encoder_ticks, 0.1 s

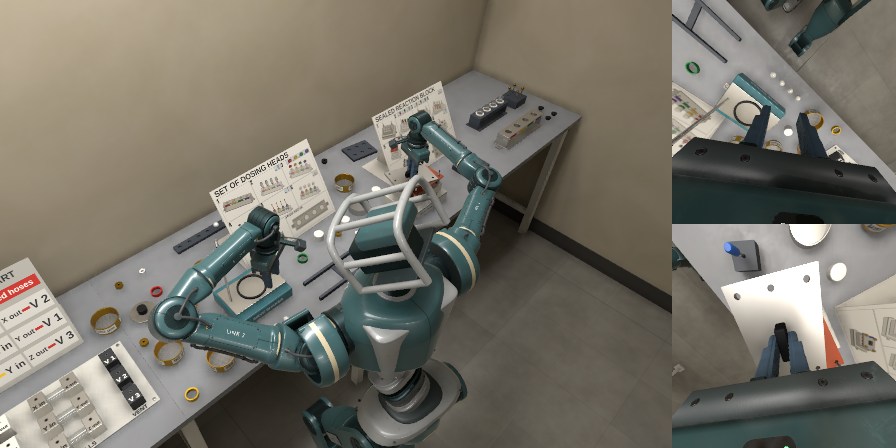R joints 106 66 -94 71 93 -102 -74, 483 -497 1013, 0 2 -100, 98 -19 0, 14. L joints 139 51 -105 125 -52 92 108, 304 179 1091, 0 -1 -100, -60 80 -1, 37. Torso joints 343. Base. Camera -445 514 2094, 57 -42 -71, -59 -81 0
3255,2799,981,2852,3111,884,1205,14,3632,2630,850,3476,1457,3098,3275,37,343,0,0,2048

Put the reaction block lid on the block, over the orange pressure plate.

3247,2762,970,2700,3092,898,933,8,3633,2631,850,3475,1458,3099,3274,37,342,0,0,2048
